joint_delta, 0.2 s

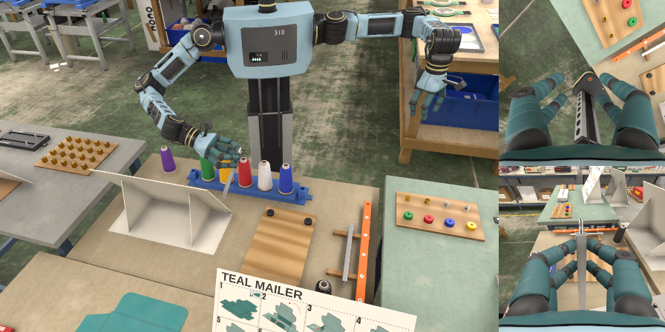R joints 23 57 -33 104 116 -43 25, 510 -135 292, 35 87 -35, 93 -37 1, 7, tips 18 -12 130, 19 11 130, -19 11 131, -19 -12 130. L joints 79 90 -70 103 -88 99 -39, 399 472 354, 0 0 -100, 62 -78 0, 48, tips 19 32 131, 19 -32 131, -19 -32 131, -19 32 131. Torso joints 832. Base. Camera 1363 -55 968, -77 -4 -64, 1 100 -7

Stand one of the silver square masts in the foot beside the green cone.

R503499498500497501503493t500520490i500465476m500464474r500535476 L499500499498500499498499t500501500i500501500m500500500r500500500 B462460436
